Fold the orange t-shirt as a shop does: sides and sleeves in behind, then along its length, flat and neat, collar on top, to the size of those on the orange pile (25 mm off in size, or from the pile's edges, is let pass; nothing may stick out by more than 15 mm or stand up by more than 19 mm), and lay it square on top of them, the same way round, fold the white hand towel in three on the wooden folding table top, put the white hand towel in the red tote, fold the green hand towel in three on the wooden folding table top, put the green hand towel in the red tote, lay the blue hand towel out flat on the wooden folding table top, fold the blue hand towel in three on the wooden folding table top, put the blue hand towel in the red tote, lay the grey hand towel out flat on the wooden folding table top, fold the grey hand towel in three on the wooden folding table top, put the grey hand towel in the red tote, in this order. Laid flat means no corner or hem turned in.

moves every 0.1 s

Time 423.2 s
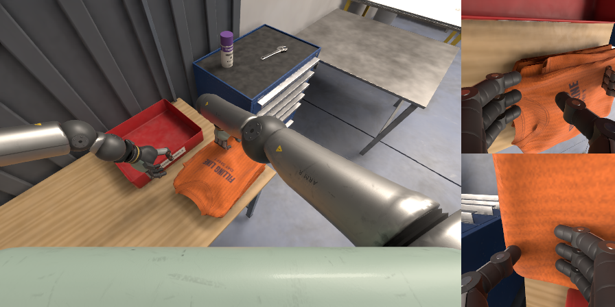C558 R500678383519595523439530427040t500471645i523527646m500528647r477528646e519578306 L436659339532590529567457560039t500530645i523472647m500473646r477472646e364555275 E500557

R506500499
R506500500i500501500m500499500
R506499500
R506499500
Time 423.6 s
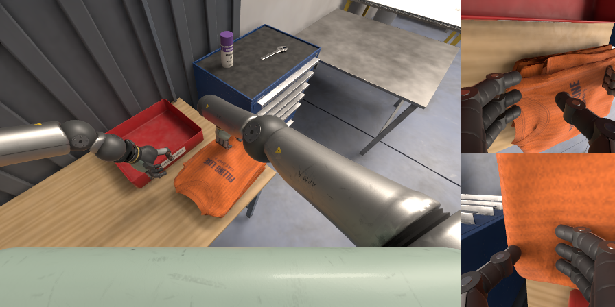C558 R501678384519596523439530427040t500471645i523528646m500528647r477528646e520578307 L436659339532590529567457560039t500530645i523472647m500473646r477472646e364555275 E500557

R505499500
R505499499
Ri500499500
R504499498
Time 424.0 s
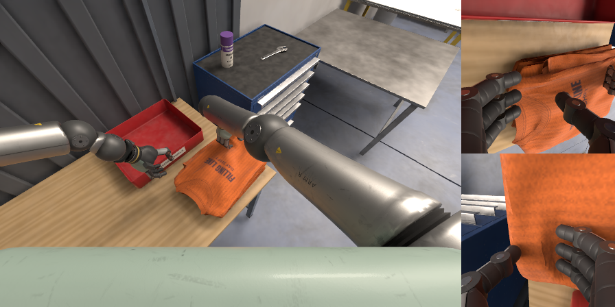C558 R502678385519596522439529427040t500471645i523529646m500528647r477528646e520578307 L436659339532590529567457560039t500530645i523472647m500473646r477472646e364555275 E500557

hold
Ri500498501
hold
Rm500499500
Ri500498500r500499501e504496502
hold
